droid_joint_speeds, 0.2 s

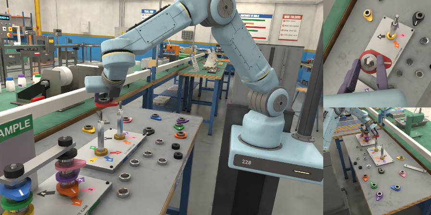R joints 50 39 2 84 -68 80 -88, 346 -513 208, -50 -41 -77, -63 77 0, 34. Torso joints 496. Camera 1038 -144 404, -93 -26 -27, -28 96 6

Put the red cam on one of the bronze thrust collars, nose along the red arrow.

[-0.05, 0.11, 0.01, -0.14, -0.01, 0.01, -0.08, 0.67, 0.000]
